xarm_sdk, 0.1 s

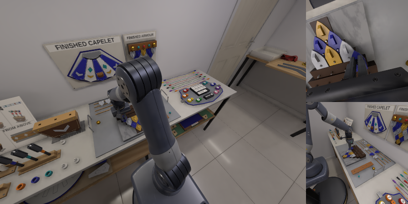R 475 94 80, 0 0 -100, 1 100 0, 8. Base. Camera 12 115 675, 61 -33 -72, -48 -88 0
arm.set_servo_cartesian([475.1, 94.0, 80.3, 180.0, -0.1, 179.1])
arm.set_gripper_position(61)
base.move(0.0, 0.0, 0.0)

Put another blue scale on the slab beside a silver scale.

arm.set_servo_cartesian([475.4, 93.5, 73.7, 179.9, -0.1, 179.1])
arm.set_gripper_position(40)
base.move(-0.1, -0.1, 0.0)
